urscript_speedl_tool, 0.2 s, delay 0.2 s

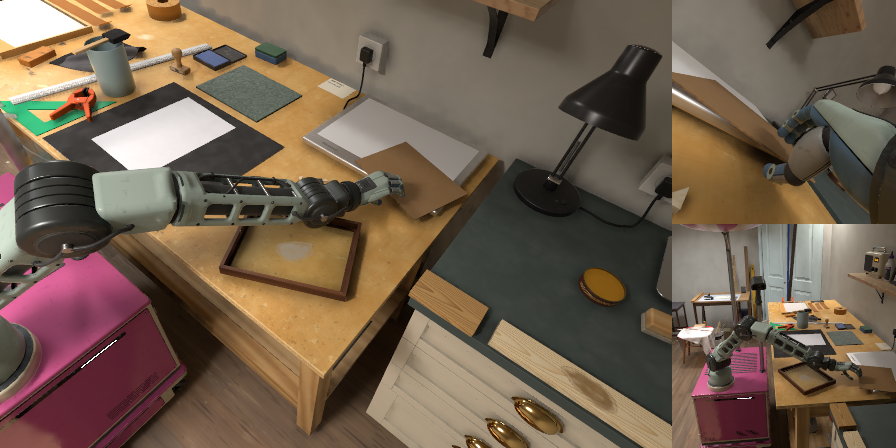R 179 648 680, 59 74 33, 64 -68 36, 37, tips 12 14 104, 17 64 105, 3 64 105, -10 64 102, -24 66 92. Camera 1586, 7 75 66, 100 -9 0

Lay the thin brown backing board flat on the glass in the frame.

speedl(in_tool([0.026, 0.002, 0.001, 0.00, 0.00, 0.00]), a=5)
rq_move(138)
set_thumb([0.000, 0.000, 0.000])
set_index([0.000, 0.000, 0.000])
set_middle([0.000, 0.000, 0.000])
set_ring([0.000, 0.000, 0.000])
set_little([0.000, 0.000, 0.000])
